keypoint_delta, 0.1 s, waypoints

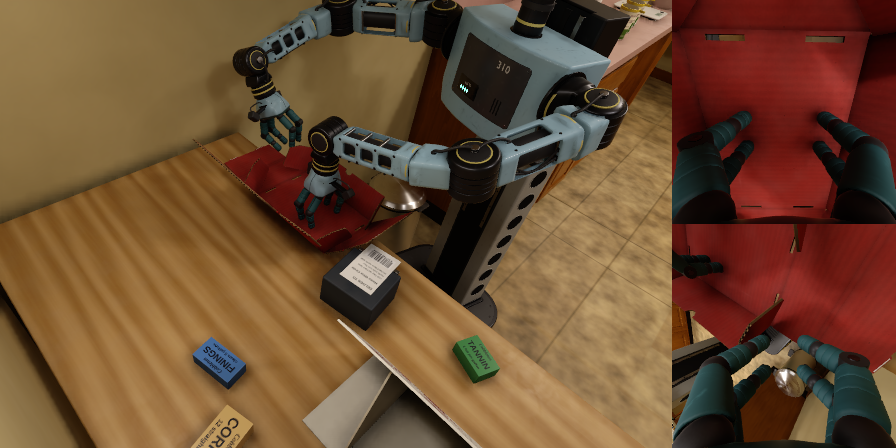R -52 691 1004, 46 87 -19, -80 50 34, 28, tips 19 -22 131, 19 22 131, -19 22 131, -19 -22 131. L 45 744 795, 0 100 0, -72 0 -70, 67, tips 19 42 131, 19 -42 131, -19 -42 131, -19 41 131. Base. Camera 1541, 8 70 71, 99 -11 0

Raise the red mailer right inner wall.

R490500517496502496504498496i500501499r500500500 L501510499509500512488500491t500498500i500502501m500500500r500499500 B500500500
